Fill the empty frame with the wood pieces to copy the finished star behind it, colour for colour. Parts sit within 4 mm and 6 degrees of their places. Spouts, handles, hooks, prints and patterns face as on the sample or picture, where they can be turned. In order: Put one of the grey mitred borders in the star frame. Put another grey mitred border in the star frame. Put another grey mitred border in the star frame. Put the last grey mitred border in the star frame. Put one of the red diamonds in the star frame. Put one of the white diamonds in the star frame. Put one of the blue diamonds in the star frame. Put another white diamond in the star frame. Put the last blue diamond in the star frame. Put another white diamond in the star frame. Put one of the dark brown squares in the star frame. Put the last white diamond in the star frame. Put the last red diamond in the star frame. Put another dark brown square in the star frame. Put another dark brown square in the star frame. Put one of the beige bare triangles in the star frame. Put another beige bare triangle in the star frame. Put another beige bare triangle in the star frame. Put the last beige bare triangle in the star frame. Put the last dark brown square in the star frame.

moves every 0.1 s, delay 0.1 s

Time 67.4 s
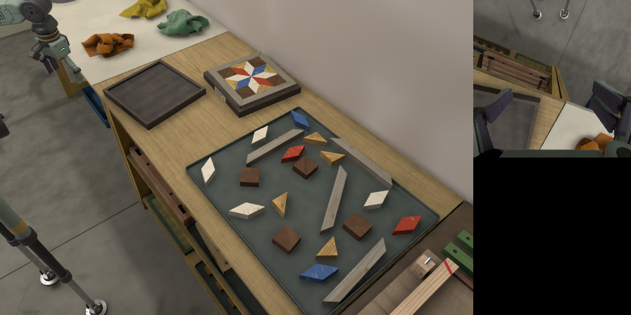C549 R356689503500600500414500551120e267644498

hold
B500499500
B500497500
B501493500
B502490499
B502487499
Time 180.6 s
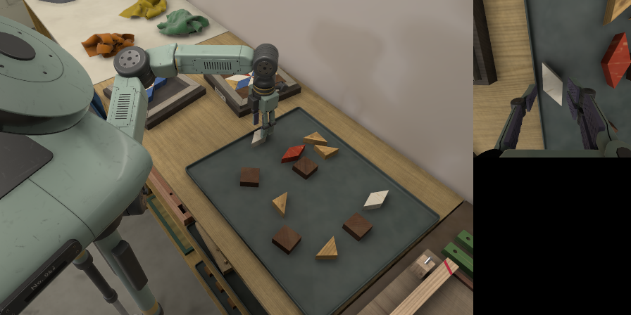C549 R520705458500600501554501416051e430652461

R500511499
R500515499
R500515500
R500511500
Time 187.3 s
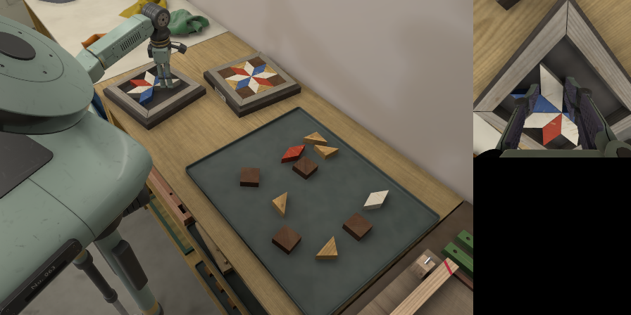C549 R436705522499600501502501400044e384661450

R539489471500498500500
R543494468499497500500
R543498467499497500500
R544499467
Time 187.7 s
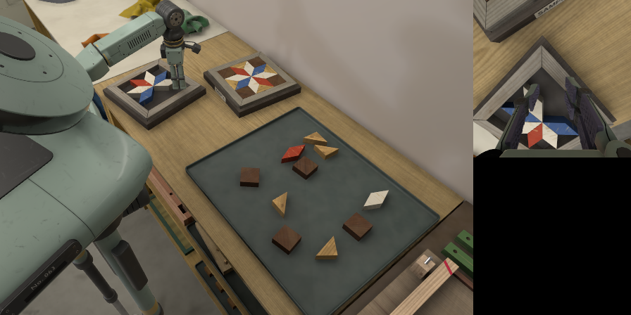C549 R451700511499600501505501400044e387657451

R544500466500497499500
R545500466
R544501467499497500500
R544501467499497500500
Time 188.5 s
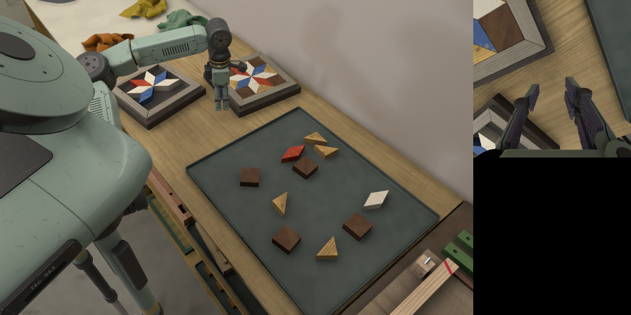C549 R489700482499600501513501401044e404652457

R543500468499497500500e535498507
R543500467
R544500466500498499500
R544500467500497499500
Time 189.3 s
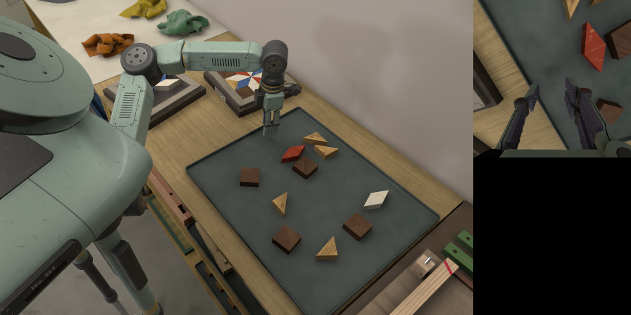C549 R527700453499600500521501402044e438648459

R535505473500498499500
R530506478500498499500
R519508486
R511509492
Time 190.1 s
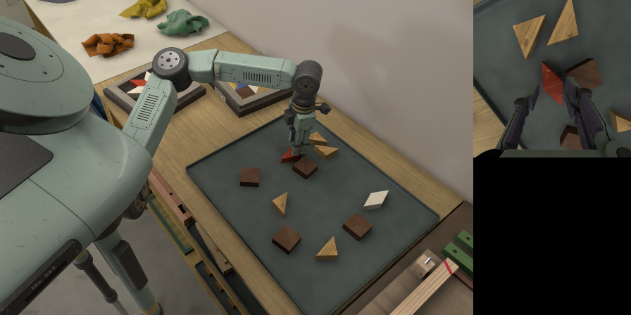C549 R545705439500600500524500403044e457649456

hold
R500500499
hold
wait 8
R501500499500503500524
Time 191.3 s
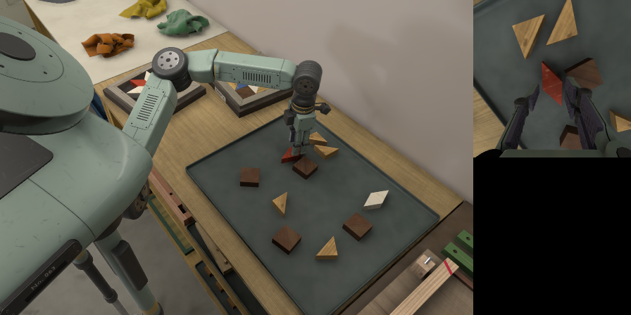C549 R545705439500600500524500403044e457649456

R502500497500507500500
R503500494500512500500
R503500492500516500500
R504500491500518500500
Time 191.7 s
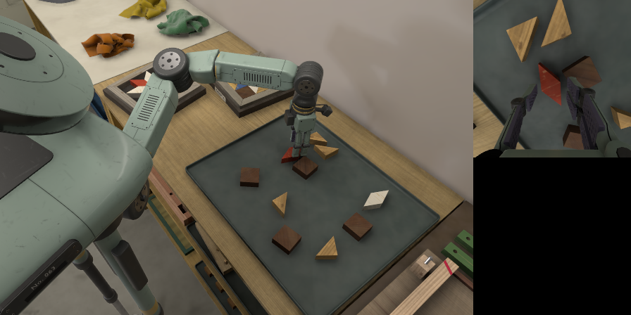C549 R546705438500600500514500401054e458650455

R505500491500519500500
R505500491500520500500
R504500491500520500500
R504500491500519500500
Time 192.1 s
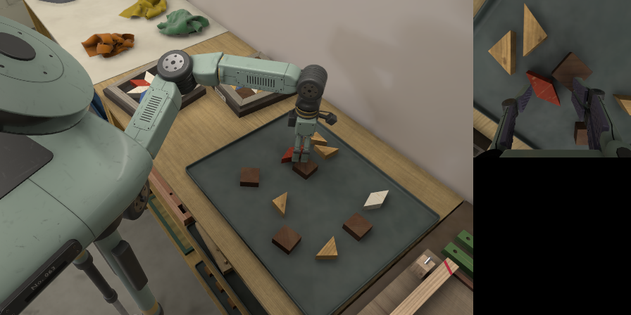C549 R548705434500600500486500401068e460651455

R504500491500519500500
R504500491500520500500
R504500491500519500500
R505500491500519500500
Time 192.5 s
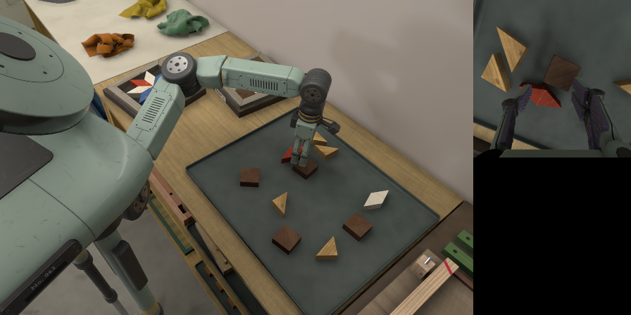C549 R549705430500600500458500409068e463653454

R505500491500519500500
R503500493500516500500
R502501494500513500500
R502501496500510500500
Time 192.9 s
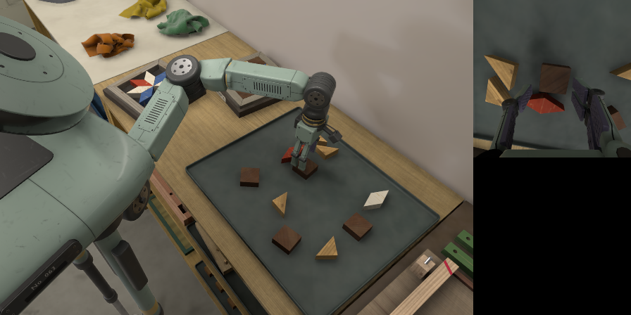C549 R551705426500600501435500424068e466654454

R502500497500507500500
hold
hold
hold
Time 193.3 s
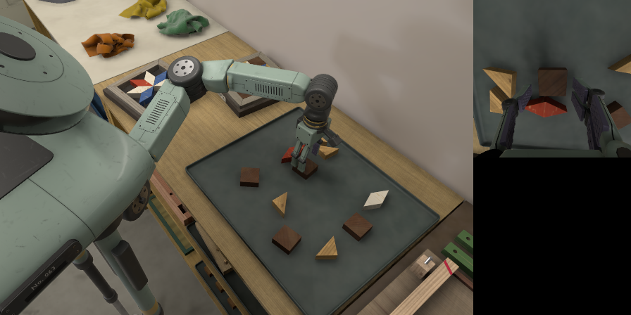C549 R552705425500600501427500431068e467655453

R500505500
R500510499
R500513499
R500513499
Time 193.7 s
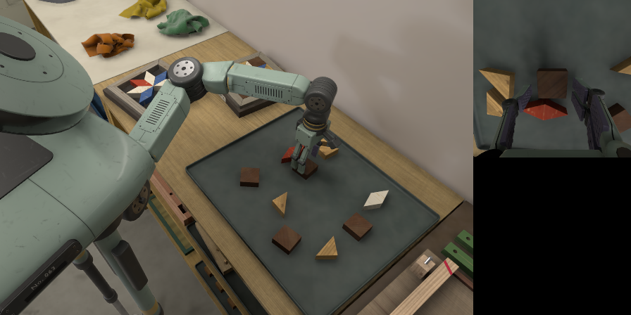C549 R552708425500600501427500431068e467655454

R500509500
R500505500
hold
hold
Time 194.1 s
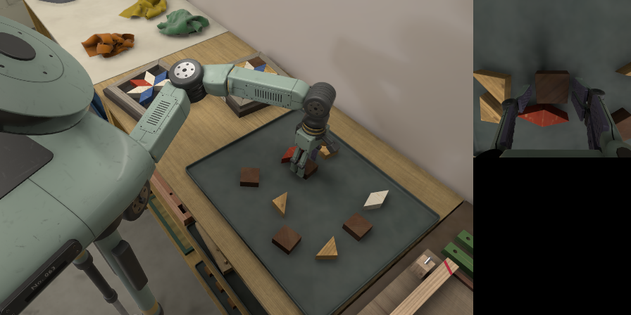C549 R552711425500600501427500431068e467657454

R500500500500500500460
R500500500500500500460
R500500500500500500460
R500500500500500500460
R500500500500500500460
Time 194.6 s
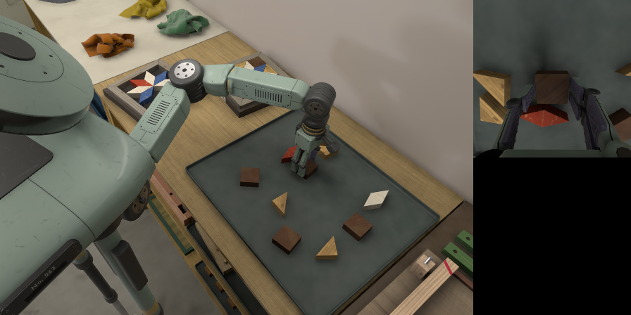C549 R552711425500600501427500431056e467657454

R500500500500500500490
R500500500500500500490
R500500500500500500490
hold
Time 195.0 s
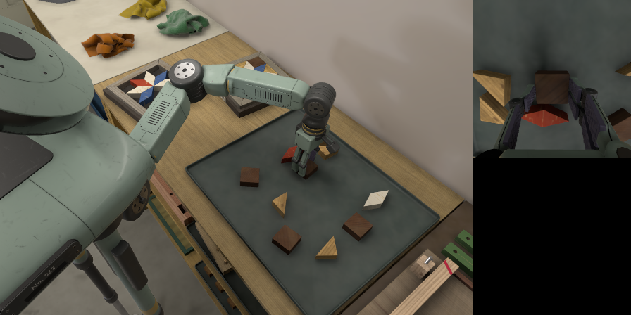C549 R552711425500600501427500431055e467657454

hold
hold
hold
R500490500
R499480501500499500500
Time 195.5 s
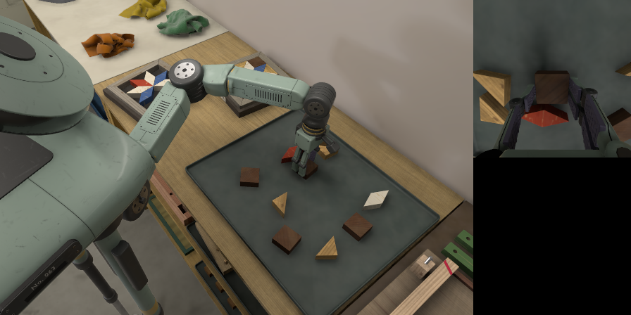C549 R552711425500600501427500431055e467657454

R492469507500497500500
R483465515500494500500
R471471526500490500500
R463483533499487501500
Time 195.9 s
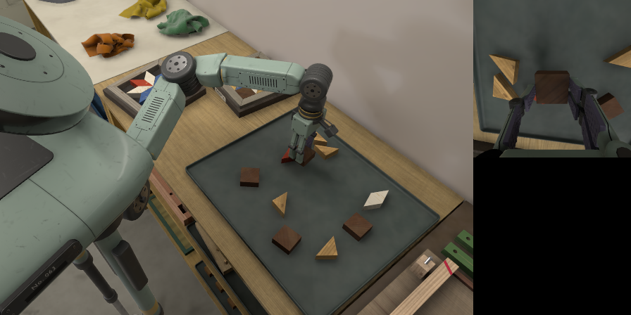C549 R547698429500600501432501427055e463652454

R459492538499485501500
R457497538500484501500
R457499538500484500500e454503508
R457499539500485500500e455504506
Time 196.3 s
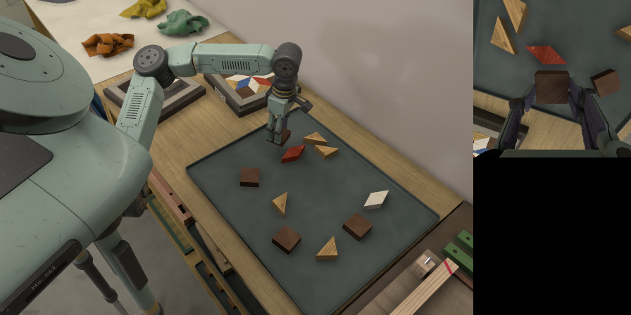C549 R529695445500600500450500413055e444649459

R458500538500486501500
R457500538500485501500
R458500538500485501500
R458500538501485501500
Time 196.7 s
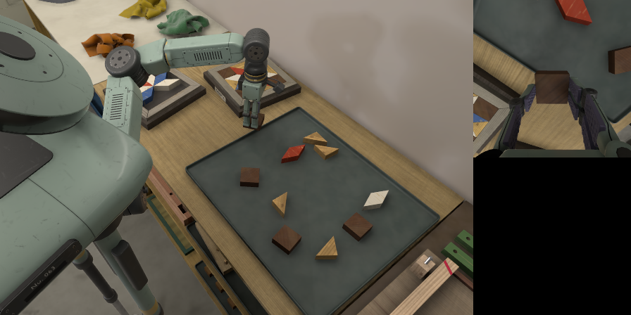C549 R511694462500600500470500404055e425651460

R458500538501484500500
R457499538500484500500
R458499538500485500500
R459500538500486501500
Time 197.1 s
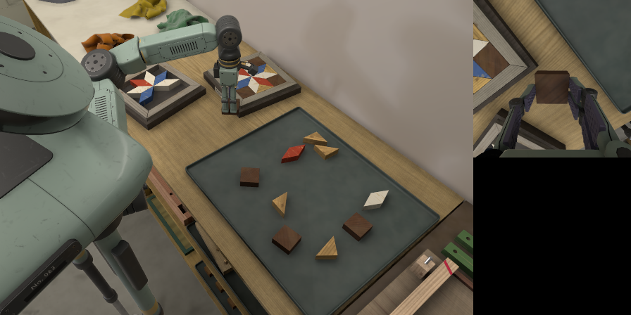C549 R493694478500600500494500400055e408652458

R458500538500485501500
R457500538501484500500
R457500538501485500500
R457499538501485501500
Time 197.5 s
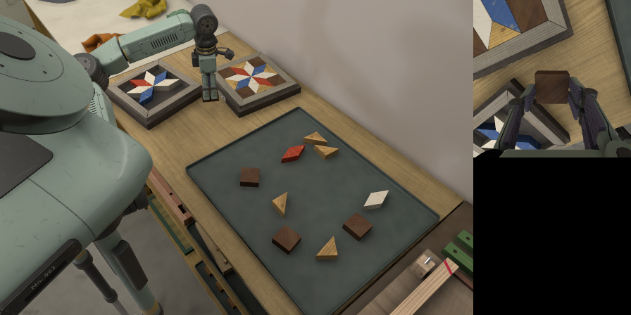C549 R474694495500600500516500401055e397652455

R458500538500485501500
R458500538501485500500
R457500538501485500500
R458499537501485500500
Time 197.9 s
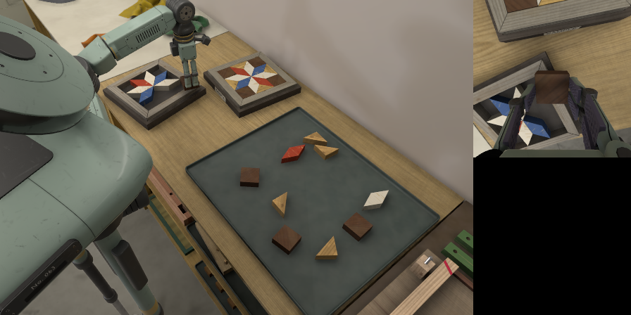C549 R456694511500600500538500407055e391653452

R459499538501485501500
R458500538501485501500
R458502538501485501500
R460503537501486500500
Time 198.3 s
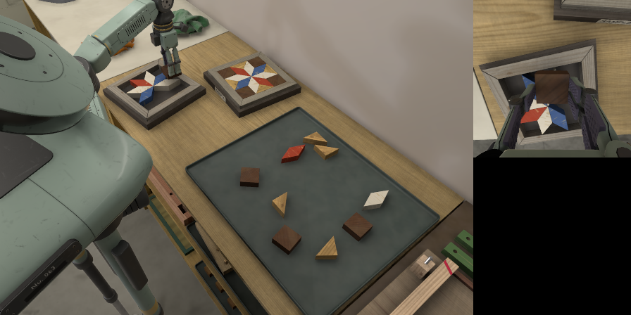C549 R438694528500600500558500418055e392654452

R466506532501488500500
R473509525501490501500
R483512517501493501500
R493512509
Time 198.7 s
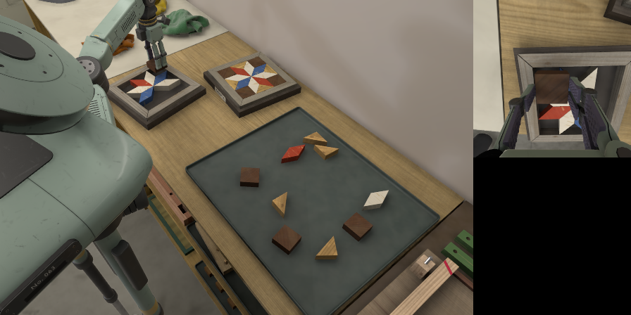C549 R424697540500600500571500430055e397656456

R498508503
R500503501500500500500
hold
hold
